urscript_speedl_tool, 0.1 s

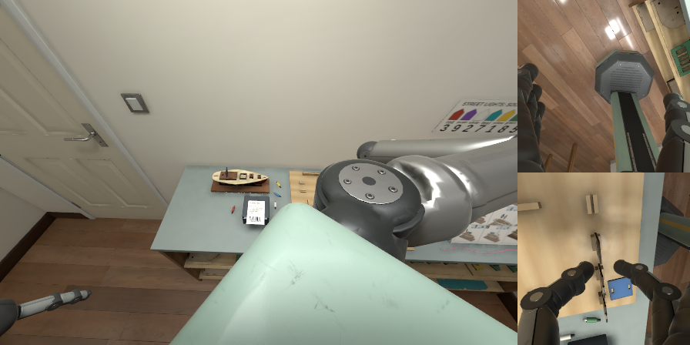R 332 661 330, -1 99 -17, -5 -17 -98, 20, tips 0 -20 145, 23 101 131, 0 18 147, -23 101 131. L -435 463 -12, 0 100 0, 63 0 78, 126, tips 0 76 145, 23 -74 147, 0 -74 147, -23 -74 147. Base. Head -51 49. Camera 766, 0 75 66, 100 0 0

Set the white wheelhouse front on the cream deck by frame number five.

speedl(in_tool([0.000, -0.008, 0.059, 0.00, 0.00, 0.00]), a=5) # right
rq_move(214) # right
set_thumb([0.000, 0.000, 0.000]) # right
set_index([0.000, 0.000, 0.000]) # right
set_middle([0.000, 0.000, 0.000]) # right
set_ring([0.000, 0.000, 0.000]) # right
speedl(in_tool([0.000, 0.000, 0.000, 0.00, 0.00, 0.00]), a=5) # left
rq_move(0) # left
set_thumb([0.000, 0.000, 0.000]) # left
set_index([0.000, 0.000, 0.000]) # left
set_middle([0.000, 0.000, 0.000]) # left
set_ring([0.000, 0.000, 0.000]) # left
set_base([0.000, 0.000, 0.00])
set_head([0.00, 0.00])
